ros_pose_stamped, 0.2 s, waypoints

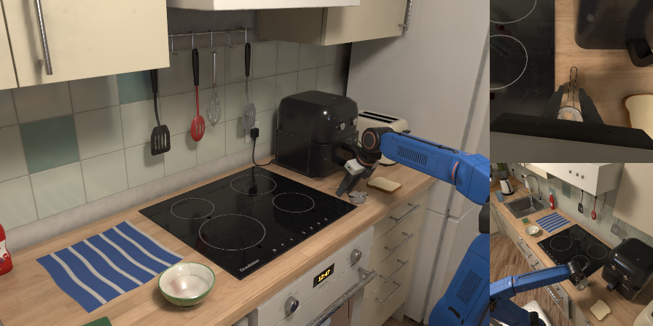R 736 -213 12, 44 -8 -90, -17 -99 0, 38. Camera 8 1046 717, 65 -65 -39, -70 -71 1
pose: {position: {x: 0.7356, y: -0.2127, z: 0.0124}, orientation: {x: 0.970, y: -0.083, z: 0.226, w: 0.020}}
gripper: {position: 0.0384}

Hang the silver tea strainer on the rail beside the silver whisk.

pose: {position: {x: 0.7345, y: -0.2119, z: 0.0124}, orientation: {x: 0.970, y: -0.081, z: 0.229, w: 0.021}}
gripper: {position: 0.0004}
